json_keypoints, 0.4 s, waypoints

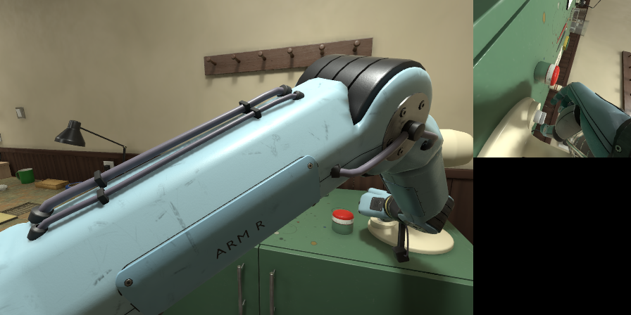R 975 -475 75, 80 -36 -47, 41 91 0, 29, tips 15 16 124, 15 78 125, 6 44 74, -10 40 66, -21 39 60. Camera 228 -318 403, 91 34 -22, 34 -94 -4
{"arm": {"points": [878.4, -432.0, 131.9, 964.9, -497.6, 75.0, 985.0, -452.6, 75.1], "thumb": [14.8, 16.4, 124.5], "index": [14.9, 77.6, 124.8], "middle": [6.0, 43.7, 74.0], "ring": [-9.7, 40.4, 66.2], "little": [-21.3, 39.4, 59.7]}}

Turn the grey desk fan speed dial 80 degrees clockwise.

{"arm": {"points": [917.3, -448.1, 109.9, 1003.9, -513.7, 53.2, 1023.8, -469.1, 53.2], "thumb": [14.8, 17.3, 124.2], "index": [14.8, 77.6, 124.8], "middle": [6.0, 43.3, 74.1], "ring": [-9.8, 40.4, 65.8], "little": [-21.4, 39.6, 59.8]}}
